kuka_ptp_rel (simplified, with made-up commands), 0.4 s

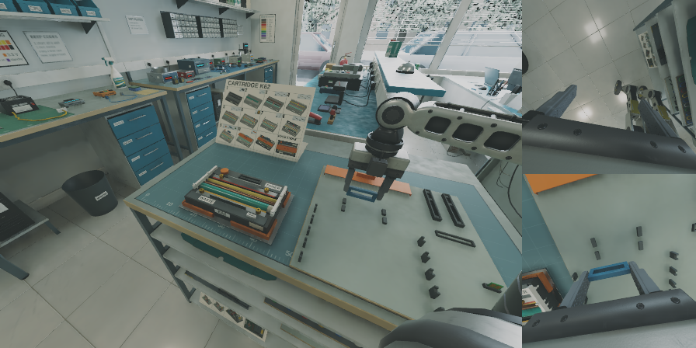R joints 78 92 -75 113 91 -93 72, 334 -434 102, -1 0 -100, -77 -64 1, 69. L joints 2 112 10 113 115 -92 25, 334 390 220, 0 0 -100, 0 -100 0, 110. Torso joints 421. Base. Head -25 37. Camera 119 -37 429, 72 -34 -60, -42 -91 0

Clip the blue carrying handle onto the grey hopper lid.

R: PTP_REL {A1 2.61, A2 -18.37, A3 -0.53, A4 -7.07, A5 -2.61, A6 -3.45, A7 10.78}
R: GRIP(59.2)
L: PTP_REL {A1 0.04, A2 0.07, A3 0.07, A4 -0.09, A5 0.11, A6 -0.10, A7 -0.05}
SET_torso({t1 -0.9})
